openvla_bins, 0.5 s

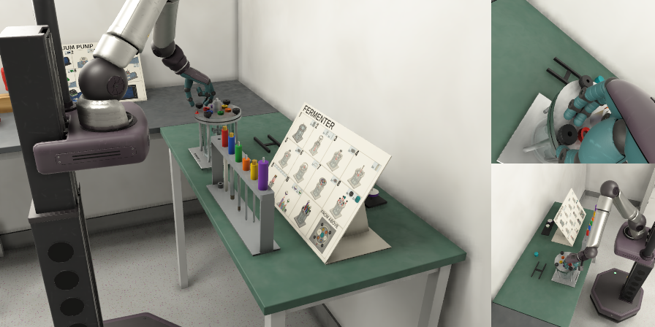R -162 -214 1635, 0 90 43, 93 -16 32, 32, tips 15 23 124, 24 70 125, 6 70 125, -10 40 66, -22 39 60. Base. Camera 711, 0 -90 -43

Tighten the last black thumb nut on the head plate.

129 120 124 128 128 128 87 128 128 128 128 128 128 128 128 128 128 128 128 128 128 128 128 128 128
